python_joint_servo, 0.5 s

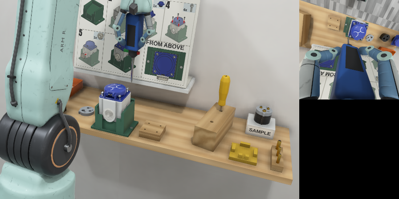R joints 4 0 92 4 78 -80, 413 -18 294, 0 5 -100, 26 96 5, 41, tips 0 -27 145, 25 18 146, -26 12 145. Torso joints 205. Base. Camera -482 -350 591, 85 26 -46, 32 -95 6
arm.servo_j([0.078, -0.001, 1.603, 0.064, 1.359, -1.399])
arm.gripper.move(0.041)
arm.move_thumb(0.000, -0.027, 0.145)
arm.move_index(0.025, 0.018, 0.146)
arm.move_middle(-0.026, 0.012, 0.145)
torso.move(0.205)
base.move(0.000, 0.000, 0.000)

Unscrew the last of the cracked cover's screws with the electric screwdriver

arm.servo_j([0.356, 0.086, 1.526, 0.111, 1.374, -1.681])
arm.gripper.move(0.026)
arm.move_thumb(0.000, -0.001, 0.133)
arm.move_index(-0.008, -0.004, 0.126)
arm.move_middle(0.008, -0.003, 0.126)
